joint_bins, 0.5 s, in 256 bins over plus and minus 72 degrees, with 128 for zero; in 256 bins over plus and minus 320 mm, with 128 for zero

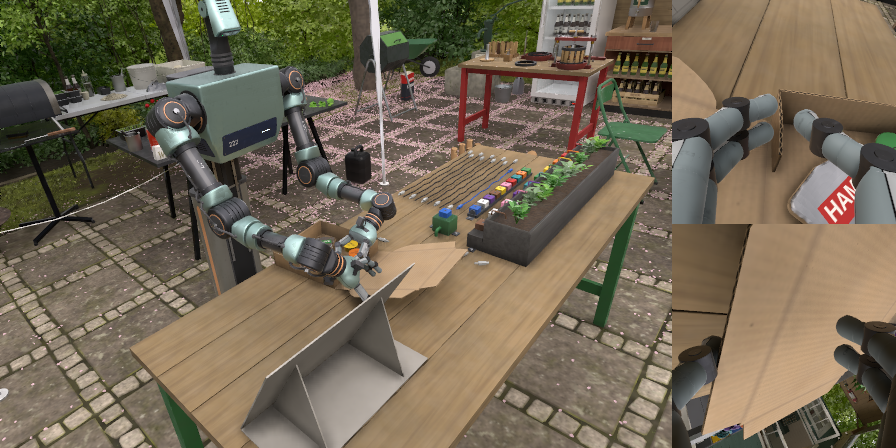R joints 30 0 63 43 -73 -127, 650 -81 78, 31 66 -68, -60 69 40, 78, tips 0 -51 146, 12 45 147, -12 45 147. L joints 17 -7 69 58 -90 5, 492 -31 71, -7 -90 -43, -99 0 15, 13, tips 0 16 145, 12 -13 146, -12 -15 147. Torso joints 748. Base. Camera 1235 -900 832, -58 66 -48, 78 62 -8

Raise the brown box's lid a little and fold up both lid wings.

128 128 128 128 128 128 149 128 130 128 128 128 128 128 128 128 140 136 135 118 114 79 150 128 137 128 128 119 128 128 120 128 128 128 128 128
